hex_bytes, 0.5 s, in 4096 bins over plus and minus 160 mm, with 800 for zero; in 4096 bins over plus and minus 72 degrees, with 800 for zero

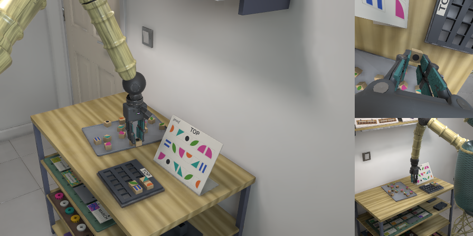R -133 735 1197, 1 100 1, -86 2 -52, 25. Base. Camera 825, 2 47 88, 100 -4 0

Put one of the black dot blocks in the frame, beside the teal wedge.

CF7A6A8137F77FF7BFDD9800800800
